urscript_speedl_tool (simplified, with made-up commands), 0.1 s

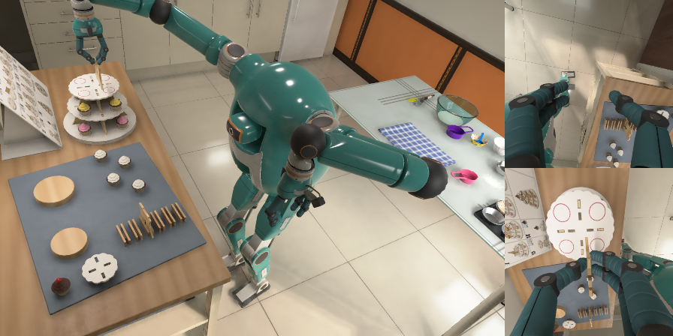R -453 684 1183, 5 100 2, 88 -5 48, 1, tips 0 -9 145, 12 9 146, -12 9 147. L 176 697 578, 0 100 -1, -80 0 -59, 60, tips 0 39 145, 12 -38 147, -12 -38 146. Base. Camera 981, 9 69 72, 99 -13 0

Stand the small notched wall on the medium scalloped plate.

right: speedl(in_tool([0.168, -0.035, 0.047, 0.00, 0.00, 0.00]), a=5)
right: rq_move(255)
right: set_thumb([0.000, 0.000, 0.000])
right: set_index([0.000, 0.000, 0.000])
right: set_middle([0.000, 0.000, 0.000])
left: speedl(in_tool([0.000, 0.000, 0.000, 0.00, 0.00, 0.00]), a=5)
left: rq_move(135)
left: set_thumb([0.000, 0.000, 0.000])
left: set_index([0.000, 0.000, 0.000])
left: set_middle([0.000, 0.000, 0.000])
set_base([0.000, 0.000, 0.00])
